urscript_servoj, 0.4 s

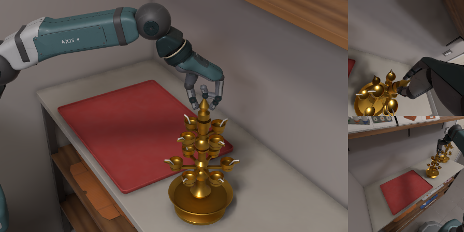R joints 36 23 56 64 0, 570 -354 319, 0 0 -100, 81 -59 0, 12, tips 16 27 125, 15 64 126, 7 44 70. Torso joints 491. Base. Camera -29 -1129 930, 46 70 -55, 83 -55 0
servoj([0.6316, 0.3973, 0.9832, 1.1141, -0.0015])
rq_move(223)
set_thumb([0.016, 0.027, 0.125])
set_index([0.015, 0.064, 0.126])
set_middle([0.007, 0.044, 0.070])
set_torso([0.491])
set_base([0.000, 0.000, 0.0000])

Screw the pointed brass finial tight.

servoj([0.6320, 0.3989, 0.9795, 1.1178, -0.0014])
rq_move(230)
set_thumb([0.001, 0.031, 0.125])
set_index([0.030, 0.062, 0.126])
set_base([0.000, 0.000, -0.0002])
